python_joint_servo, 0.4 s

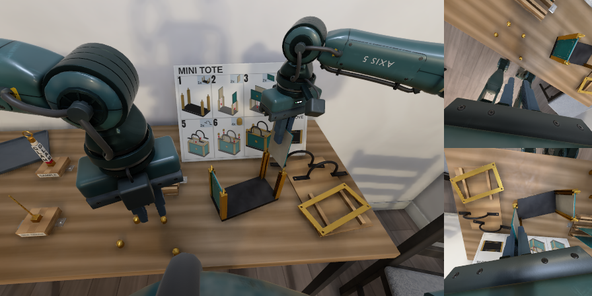R joints 96 47 -89 102 -85 94 -138, 461 -205 202, 0 0 -100, -24 97 0, 3. L joints 116 30 -101 128 -70 78 -73, 301 69 223, 0 -1 -100, 23 -97 1, 17. Torso joints 390. Base. Head -9 43. Camera 111 -13 523, 72 -11 -69, -15 -99 0
right.servo_j([1.671, 0.815, -1.560, 1.782, -1.485, 1.640, -2.408])
right.gripper.move(0.003)
left.servo_j([2.028, 0.521, -1.764, 2.233, -1.230, 1.362, -1.268])
left.gripper.move(0.017)
torso.move(0.390)
base.move(0.000, 0.000, 0.000)
head.move(-0.154, 0.758)

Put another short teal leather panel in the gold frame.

right.servo_j([1.643, 0.816, -1.571, 1.789, -1.511, 1.612, -2.405])
right.gripper.move(0.000)
head.move(-0.155, 0.758)
